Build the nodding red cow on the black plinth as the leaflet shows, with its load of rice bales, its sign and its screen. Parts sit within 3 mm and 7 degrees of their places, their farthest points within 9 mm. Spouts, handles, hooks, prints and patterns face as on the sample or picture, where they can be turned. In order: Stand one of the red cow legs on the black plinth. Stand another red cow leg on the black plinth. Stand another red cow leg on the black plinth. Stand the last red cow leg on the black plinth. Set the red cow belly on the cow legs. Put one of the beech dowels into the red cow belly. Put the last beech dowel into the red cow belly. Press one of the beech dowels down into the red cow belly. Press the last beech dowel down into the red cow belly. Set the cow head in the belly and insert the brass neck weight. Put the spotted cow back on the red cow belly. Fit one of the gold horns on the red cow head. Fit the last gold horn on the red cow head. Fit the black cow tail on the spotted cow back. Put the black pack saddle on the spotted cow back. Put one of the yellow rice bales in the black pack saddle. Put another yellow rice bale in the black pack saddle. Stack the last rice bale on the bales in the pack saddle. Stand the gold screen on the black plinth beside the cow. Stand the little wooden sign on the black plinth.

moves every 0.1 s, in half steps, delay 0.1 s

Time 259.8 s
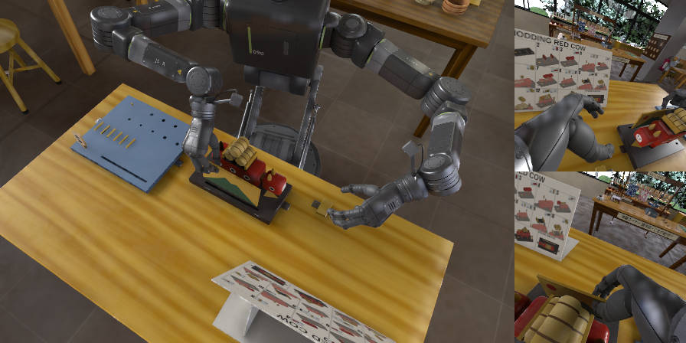C557 R473699381529594485449502414001t515537624i524553625m506554624r490543556l478542551e406648454 L550688351431561540550499587058t515490624i524417625m506417625r490460566l478461560e627674422

hold
hold
L500496500
Rt501517494i498490496
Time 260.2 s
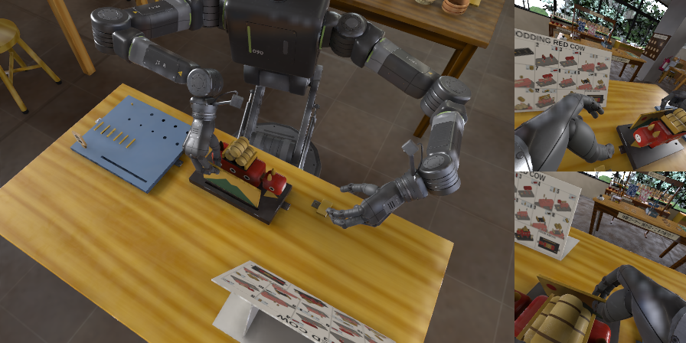C557 R473699381529594485449503414001t515537624i524553625m506554624r490543556l478542551e406648454 L550689351431561540550499587058t515490624i524417625m506417625r490460566l478461560e627674422

hold
R496496505
hold
hold
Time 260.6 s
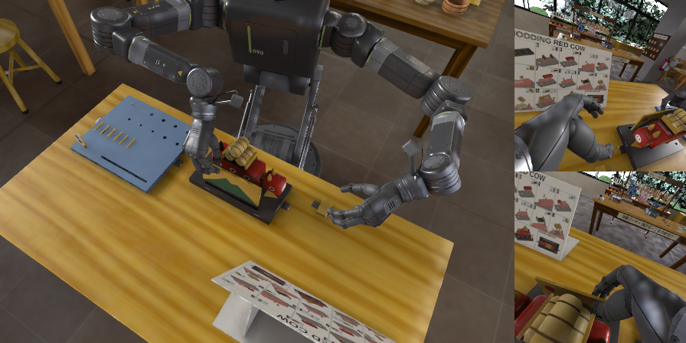C557 R473699381529594485449502414001t515537624i524552625m506554625r490543556l478542551e405648454 L550689351431561540550499587058t515490624i524417625m506417625r490460566l478461560e627674422

hold
R497502502498506497500
R497504502497512495500
R498506504498512497500
R499506503
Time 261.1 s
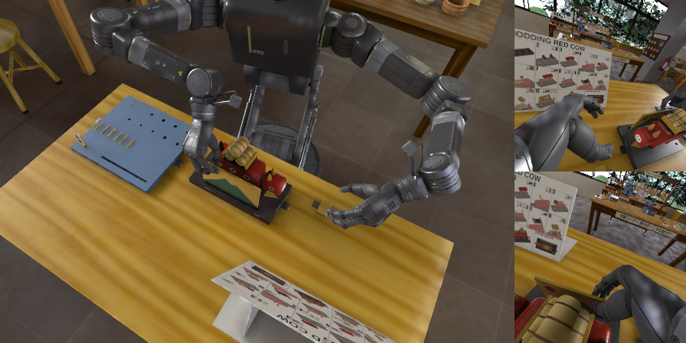C557 R473700381531594482444503417001t515537624i524552625m506554625r490543556l478542551e406649454 L550689351431561540550499587058t515490624i524417625m506417625r490460566l478461560e627674422

R498506501
R497504499
R496502498
R495500496
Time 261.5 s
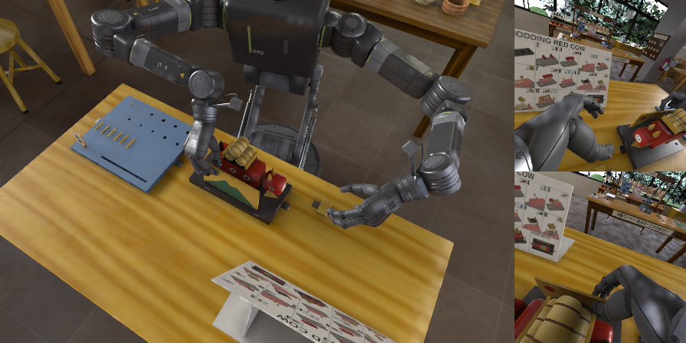C557 R473701381530594482443502418001t515537624i524552625m506554625r490543556l478542551e406650454 L550689351431561540550499587058t515490624i524417625m506417625r490460566l478461560e627674422

R496500498
R500502500t503517494i497490496m500493497
R506502501
R507502503
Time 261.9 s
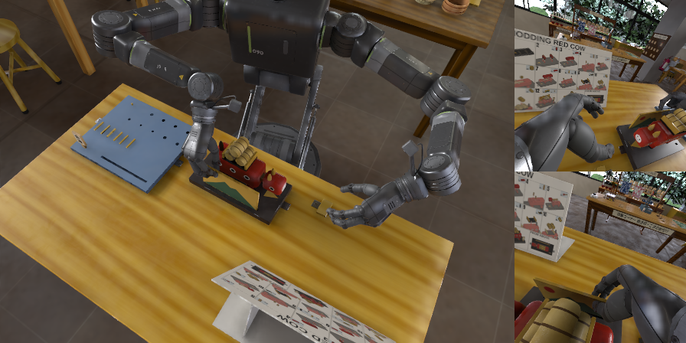C557 R473702380530594482443503418001t515537624i524552625m506554625r490543556l478542551e406650453 L550689351431561540550499587058t515490624i524417625m506417625r490460566l478461560e627674422

R504502502499500498500
R502504503498500497500
R500504504
R498506504498500497500
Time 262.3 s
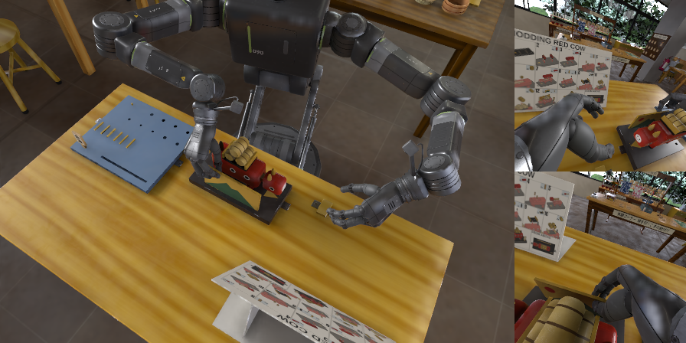C557 R474703380531593481443503418001t515537624i524552625m506554625r490543556l478542551e406651453 L550689351431561540550499587058t515490624i524417625m506417625r490460566l478461560e627674422

R496508505497500495500
R494510506497498495500
R494510506497498495500
R494508506
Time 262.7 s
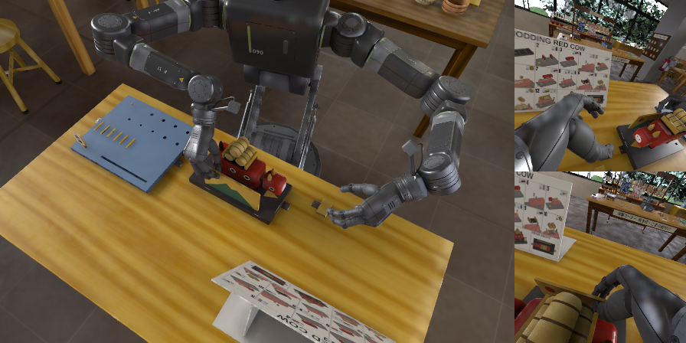C557 R473705381534592480444503417001t515537624i524552625m506554625r490543556l478542551e404653455 L550689351431561540550499587058t515490624i524417625m506417625r490460566l478461560e627674422

R496504505498500497500
hold
hold
Rt502513496i497492497m500495498
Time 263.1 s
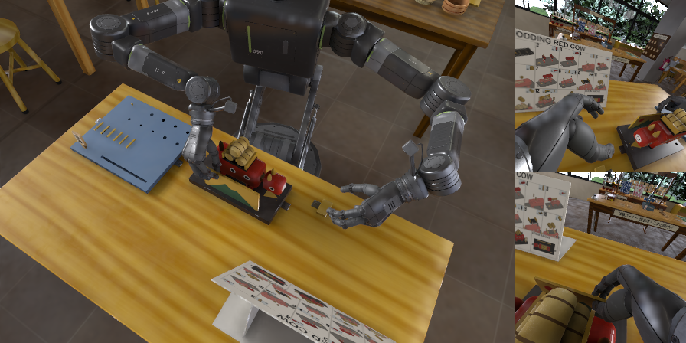C557 R472706381536591479444503417001t515537624i524552625m507554625r490543556l478542551e403654455 L550689351431561540550499587058t515490624i524417625m506417625r490460566l478461560e627674422

R498498501t501504499i499497499m500498499
Rt500499500i500501500m500501500
R497498499t500499500i501501500
Rt500499500i500502500m500502500
R497498499t500498500i500502500m500503500
R497498499t500496500i500504500m500504500
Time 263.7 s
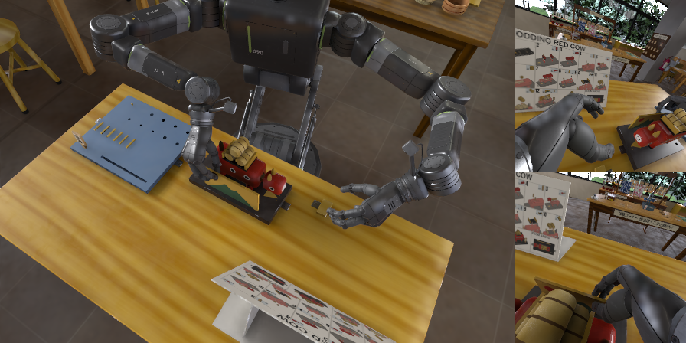C557 R472706381536591479444503417005t515535624i524554625m507556625r490543556l478542551e403654455 L550689351431561540550499587058t515490624i524417625m506417625r490460566l478461560e627674422

Rt500497500m500504500
R497494502t500499500i500505500m500503500r500499502l500500503
R495492503r500498506l501498505
R493486504r500498504l501497506
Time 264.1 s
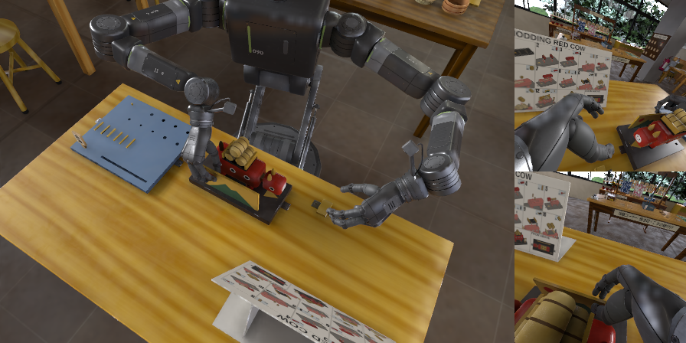C557 R472706380536591479444503417013t515532624i524559625m507560625r490542557l478542553e403654456 L550689351431561540550499587058t515490624i524417625m506417625r490460566l478461560e627674422

R493480507r500497504l500499503e497484507
R490474506i499501500r500499505l500500502
R488474508l501499502
R492482505l501499503
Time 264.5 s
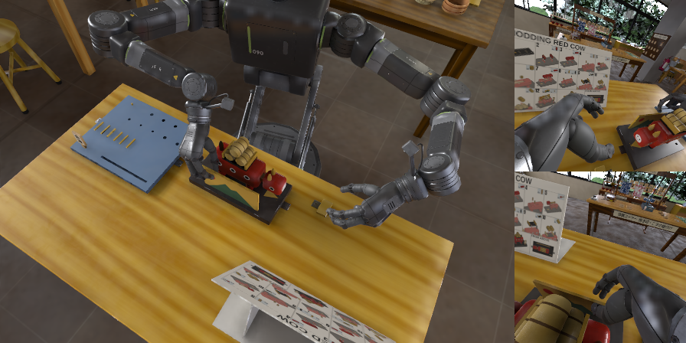C557 R470702381536591479444503417013t515532624i524561625m507561625r490540564l478540557e401651458 L550689351431561540550499587058t515490624i524417625m506417625r490460566l478461560e627675422

Rl500500501
R499496503r500500501l500500501
hold
hold
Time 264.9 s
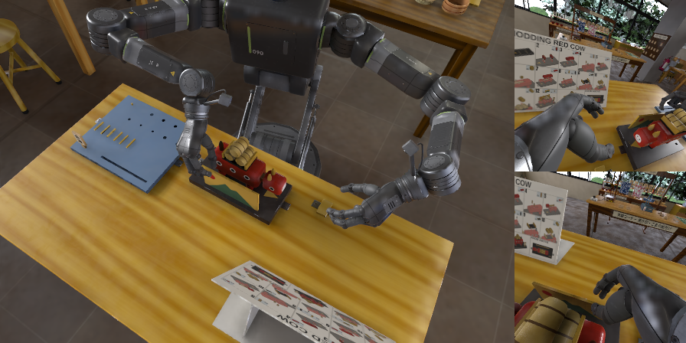C557 R470700381536591479444503417014t515532624i523561625m507561625r490540566l479539559e401651458 L550689351431561540550499587058t515490624i524417625m506417625r490460566l478461560e627675422

R492474505501500502500t500495500i500506500m500506500
R480454510t500489500i500511500m500512500
R447458522503498505500t500489500i500511500m500512500
R417482534504496507500e456496561
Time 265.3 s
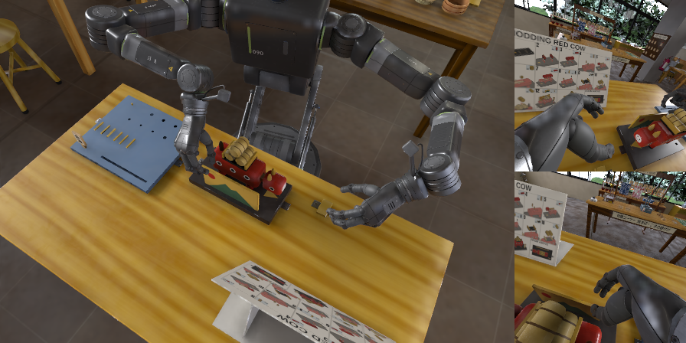C557 R467695382535592480444503417028t515525624i523569625m507569625r490540566l479539560e399648462 L550689351431561540550499587058t515490624i524417625m506417625r490460566l478461560e627675422

R397496539504498507500e444502580
R393504540503498505500e448514583
R393506540e454522584
R393508540500498504500e457524589
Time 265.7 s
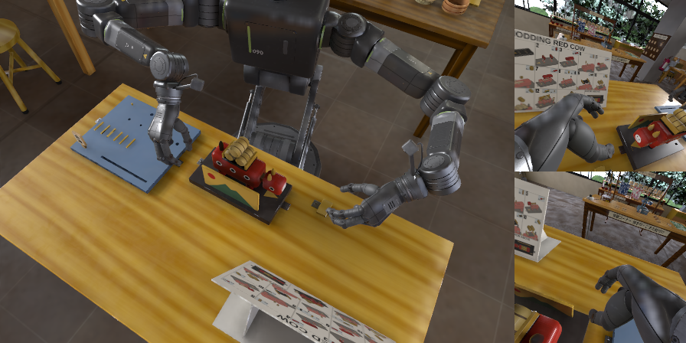C557 R446694390531593483445503416038t515521624i523573625m507574625r490540566l479539560e388651479 L550689351431561540550499587058t515490624i524417625m506417625r490460566l478461560e627674422

R394508542502498506500e467520585
R395508540503498505500
R394508539503500505500
R394508539502500506500
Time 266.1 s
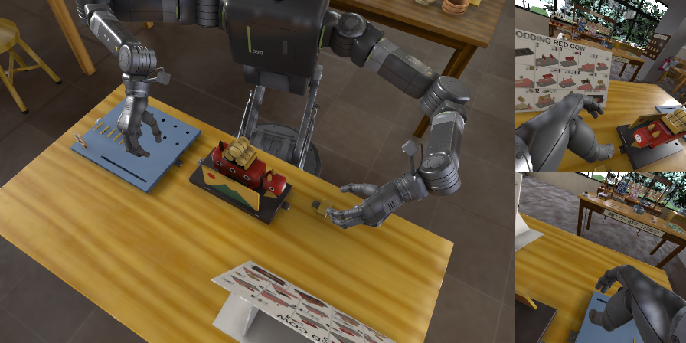C557 R424696398528595484446502416038t515520624i523573625m507574625r490540566l479539560e382656497 L550689351431561540550499587058t515490624i524417625m506417625r490460566l478461560e627674422

R397508539502498506500
R395508540503498505500
R394508539503498505500
R394508539
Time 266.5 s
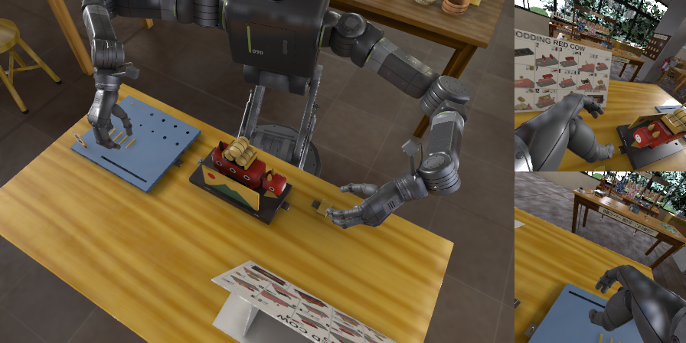C557 R402698406525596486447502415038t515520624i523573625m507574625r490540566l479539560e380661511 L550689351431561540550499587058t515490624i524417625m506417625r490460566l478461560e627675422

R394510539502500506500
R395510540502500506500
R397512539502498506500
R402512536502498506500
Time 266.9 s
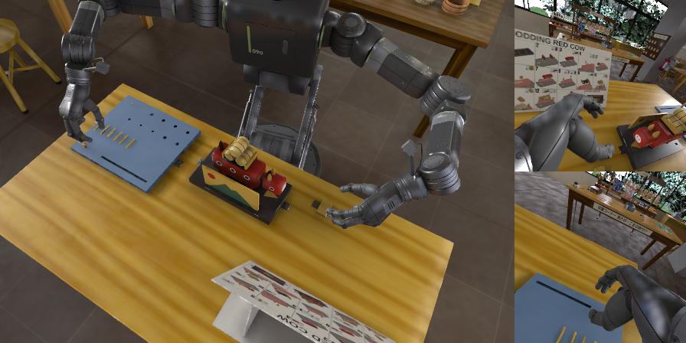C557 R380701414522597488448501415038t515520624i523573625m507574625r490540566l479539560e380664521 L550689351432561540550499587058t515490624i524417625m506417625r490460566l478461560e627675422

R427520527504498507500
R457526518504498507500
R484518508
hold
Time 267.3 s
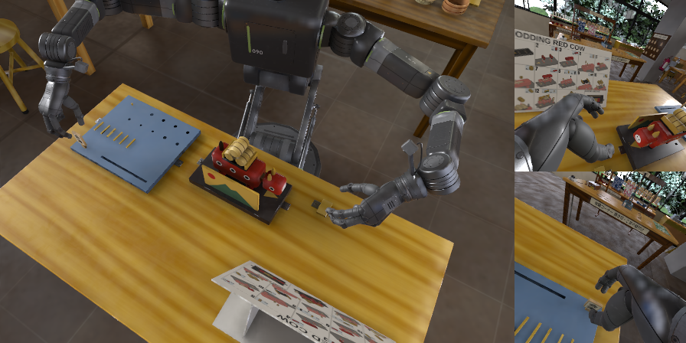C557 R366706419518598490449501414038t515520624i523573625m507574625r490540566l479539560e380665523 L550689351432561540550499587058t515490624i524417625m506417625r490460566l478461560e627675422

hold
hold
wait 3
R504498500
hold
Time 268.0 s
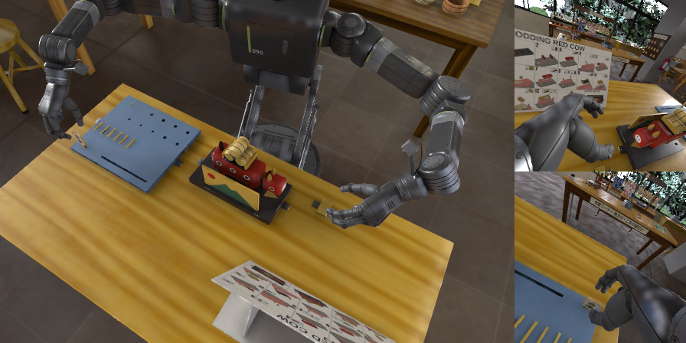C557 R366706419518598490449501414038t515520624i523573625m507574625r490540566l479539560e380665523 L550689351432561540550499587058t515490624i524417625m506417625r490460566l478461560e627675422

hold
hold
R499508503t500504500i500497500m500498500
R499522503498500501500t500506500i500495500m500496500
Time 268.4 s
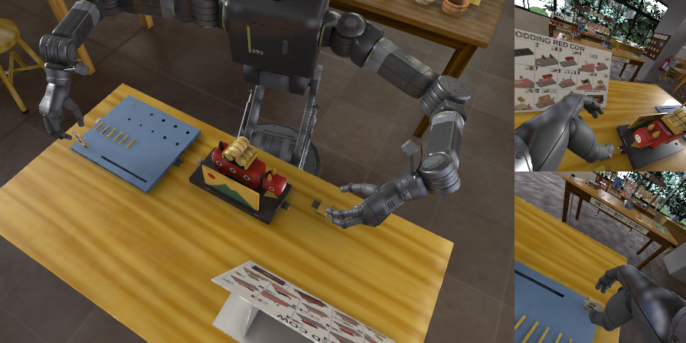C557 R366707419518598490449501414037t515521624i523573625m507573625r490540566l479539560e380665523 L550689351432561540550499587058t515490624i524417625m506417625r490460566l478461560e627675422

R498536501m500496500
R500542500t500505500i500495500m500495500
R501544502t500504500i500495500m500496500
R501542502t500504500i500495500m500496500
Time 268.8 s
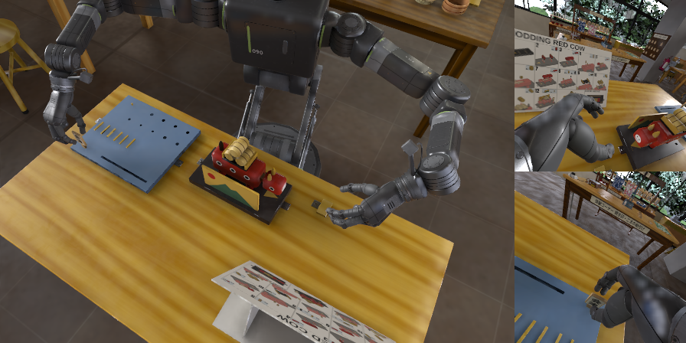C557 R366715419517598490449500414024t515528624i523566625m507568625r490540566l479539560e380666523 L550689351432561540550499587058t515490624i524417625m506417625r490460566l478461560e627675422

R501532502t500504500i500495500m500496500
R501520502t500504500i500495500m500496500
R501508502t500504500i500495500m500495500
R501502502t500504500i500495500m500495500
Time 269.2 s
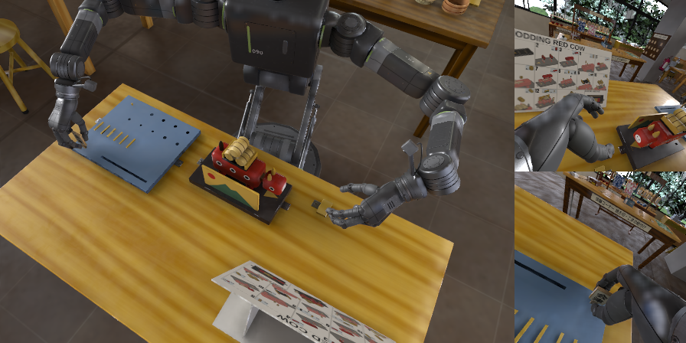C557 R366721419517598490449500414014t515533624i523560625m507563625r490540566l479539560e380667523 L550689351432561540550499587058t515490624i524417625m506417625r490460566l478461560e627675422

Rt500504500i500495500m500495500
Rt500504500i500495500m500495500
Rt500504500i500494500m500495500
Rt500505500i500495500m500495500
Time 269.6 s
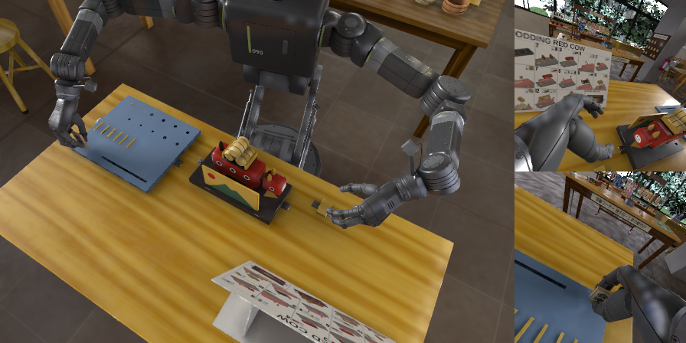C557 R366721419517598490449500414004t515536625i524555626m507557625r490540566l479539560e380667523 L550689351432561540550499587058t515490624i524417625m506417625r490460566l478461560e627675422

Rt500500499i500499499m500497500
Rt501511496i499494497m499496498r500500499l500500499
Rt502522491i497489495m499492495r500500497l500500497
Rt504529487i496486494m499489493l501500497
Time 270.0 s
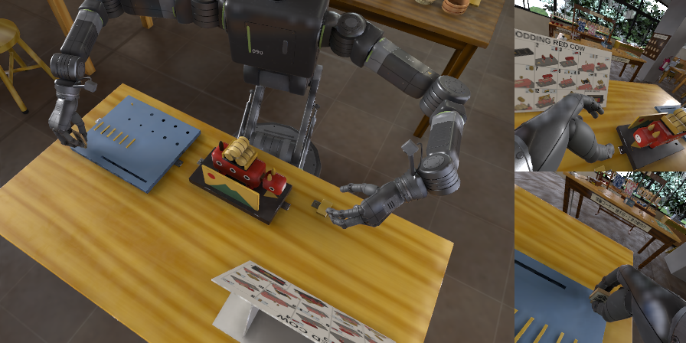C557 R366721419517598490449500414001t515538624i524553625m506555625r490540565l479539558e380667523 L550689351432561540550499587058t515490624i524417625m506417625r490460566l478461560e627675422

Rr500500497
Ri497485494m499488494r500500497l501501497
Rr500500497
Rr500500497
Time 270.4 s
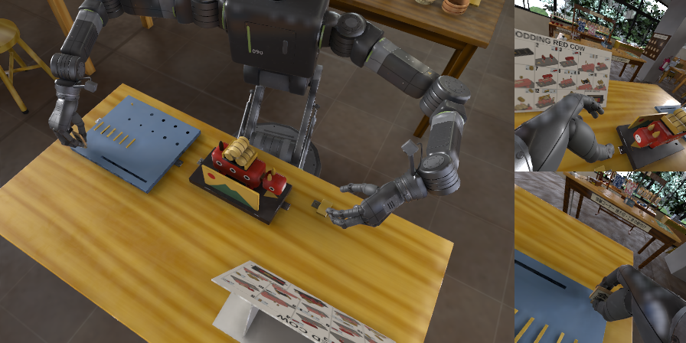C557 R366721419517598490449500414000t515539624i524553626m508555625r490540561l479540555e380667523 L550689351432561540550499587058t515490624i524417625m506417625r490460566l478461560e627675422

Rr500500497l500500498
hold
R501494502r500501498l500500498
R501474502
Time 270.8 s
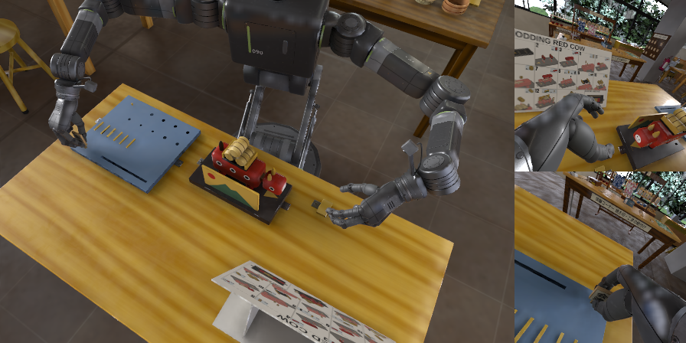C557 R366721419517598490449500414000t515539624i525553626m508555625r491540558l479540553e380667523 L550689351432561540550499587058t515490624i524417625m506417625r490460566l478461560e627675422

R507452500502500499500
R537448498505500492500r499501499l500501499
R569460494506500487500
R596478491506500487500
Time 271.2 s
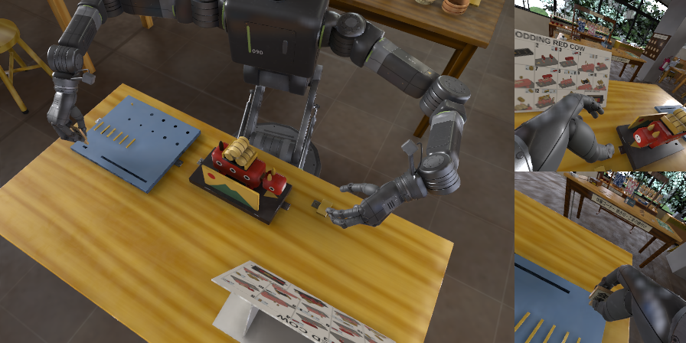C557 R373712418522597492449504414000t515539624i525553626m508555625r490541557l479541551e380666522 L550689351432561540550499587058t515490624i524417625m506417625r490460566l478461560e627674422

R605488490504500491500m497488493r500501499l500501499
R611494491503500493500
R611496491503500493500
R611496491505500492500
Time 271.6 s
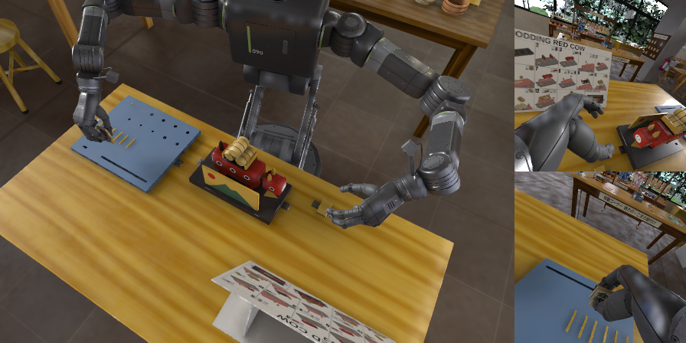C557 R396711416527596494449509414000t515539624i524553626m505555625r490542556l478542551e380665518 L550689351432561540550499587058t515490624i524417625m506417625r490460566l478461560e627675422

R612496490505500492500e496488457
R610498490504500491500
R610496490504500491500
R610498490504500491500
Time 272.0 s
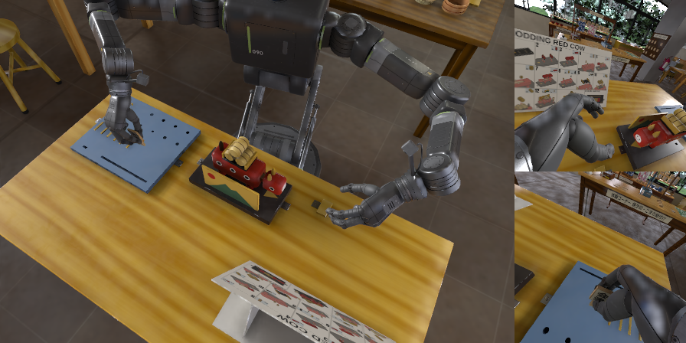C557 R419710414533594497450515415000t515539624i524553626m504555625r490542556l478542551e380663508 L550689351432561540550499587058t515490624i524417625m506417625r490460566l478461560e627675422

R611498491504500491500
R609498492502500492500e512488426
R608498491503498493500e518486417
R611498491503498493500e524486411
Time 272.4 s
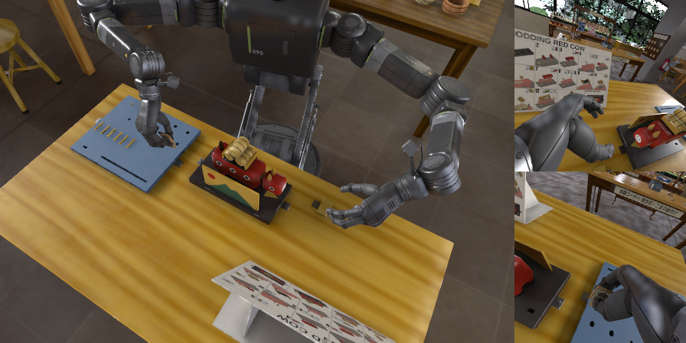C557 R442710412538593499451519415000t515539624i524553626m504555625r490542556l478542551e382661492 L550688351431561540550499587058t515490624i524417625m506417625r490460566l478461560e627674422

R611500491503500493500e529490408
R606502492504502491500i496485493r500501500e534492412
R601506491504500488500
R568518495504500488500
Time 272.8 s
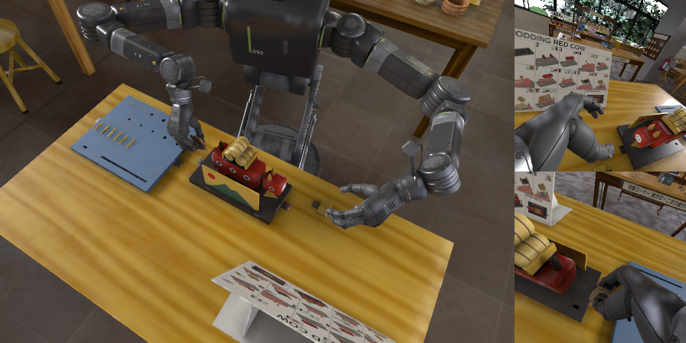C557 R467712409544590502453526416000t514538624i527551625m504555625r490543556l478542551e389660474 L550689350431561540550499587058t515490624i524417625m506417625r490460566l478461560e627674422

R531530500504500491500
R504522502
R499508503
Ri493486493
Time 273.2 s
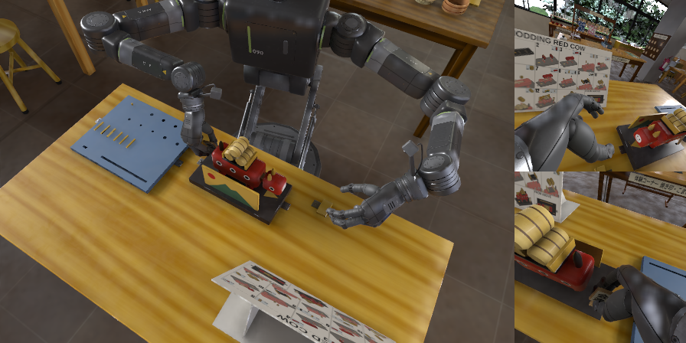C557 R469716409547588503453528416000t514538624i527551625m504555625r490543556l478542551e390663471 L550689351432561540550499587058t515490624i524417625m506417625r490460566l478461560e627674422

hold
R498498501
hold
R497498502t506527488i493485493m501487493
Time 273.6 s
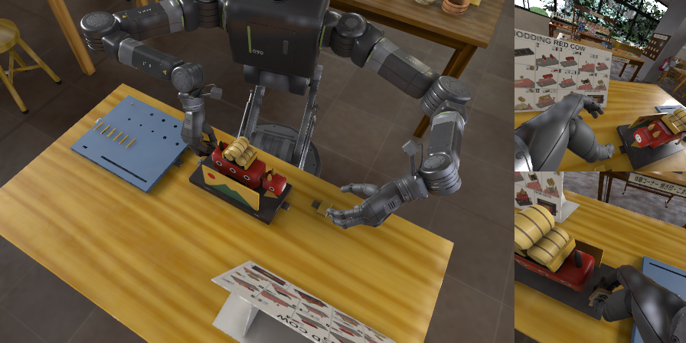C557 R469716409547588503453528416000t514538624i527551625m504555625r490543556l478542551e390663471 L550689351431561540550499587058t515490624i524417625m506417625r490460566l478461560e627674422

R495500503
hold
R497498502i498485493m498490495
hold
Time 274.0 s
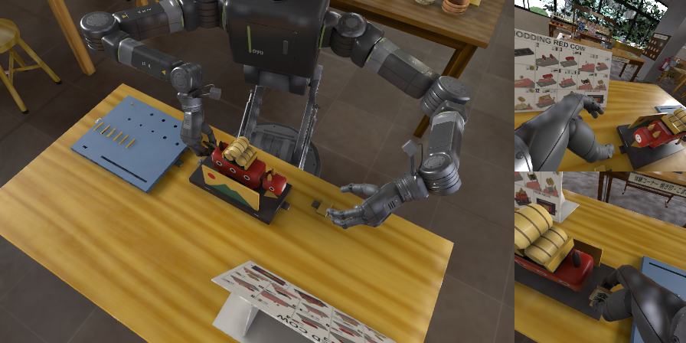C557 R468716409547588503453528416000t514538624i520553626m507554624r490543556l478542551e390663471 L550689351431561540550499587058t515490624i524417625m506417625r490460566l478461560e627674422

hold
R498500504496506498500
R499504506495510496500
R499506506495508496500m499489494
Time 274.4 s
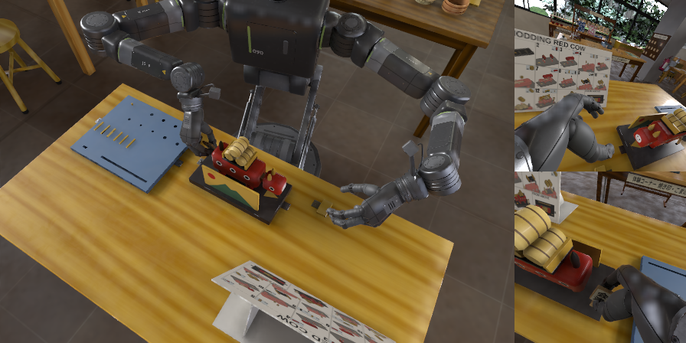C557 R468716409548588500451527417000t514538624i521553626m506554625r490543556l478542551e390664472 L550689351431561540550499587058t515490624i524417625m506417625r490460566l478461560e627674422

R499504503
R497502499
R496500500
R496500500
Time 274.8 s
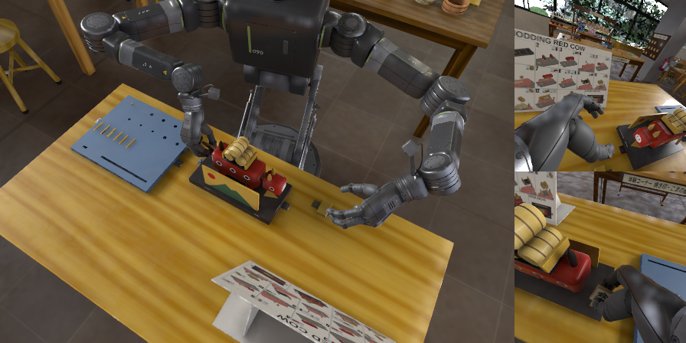C557 R468717409549587498450527418000t514538624i521553626m505554624r490543556l478542551e389665472 L550689351431561540550499587058t515490624i524417625m506417625r490460566l478461560e627674422

R497498502498500501500
R497498507492500505500
R498496511485500510500t504527488
R503496512485502517500
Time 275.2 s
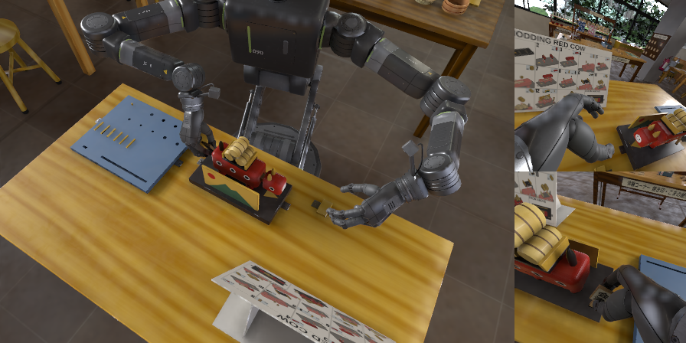C557 R467717409546589493449520417000t514538624i521553626m505554624r490543556l478542551e389665473 L550689351431561540550499587058t515490624i524417625m506417625r490460566l478461560e627674422

R508496512486502526500
R513498509486500530500e533482451
R514500508489500531500
R512500504496500527500
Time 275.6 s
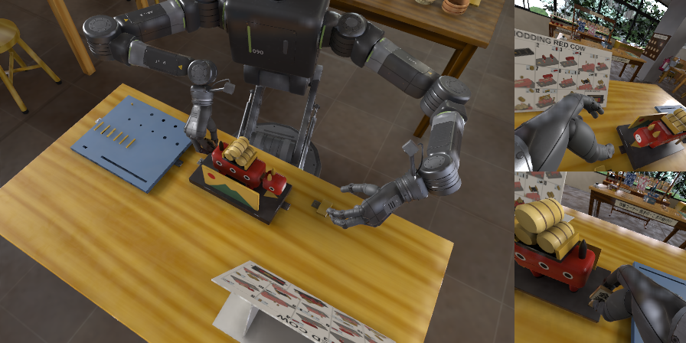C557 R469717411528595484446502416000t514538624i521553626m505554624r490543556l478542551e395662464 L550689351431561540550499587058t515490624i524417625m506417625r490460566l478461560e627674422

R511502502498500520500
R506502501500500512500
hold
R499498503
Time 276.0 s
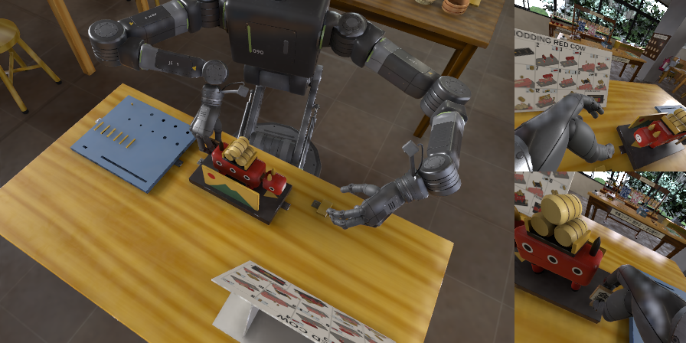C557 R470718410518597484446496416000t514538624i521553626m505554624r490543556l478542551e399661459 L550689350431561540550499587058t515490624i524417625m506417625r490460566l478461560e627674422

hold
Rt503527488
hold
hold
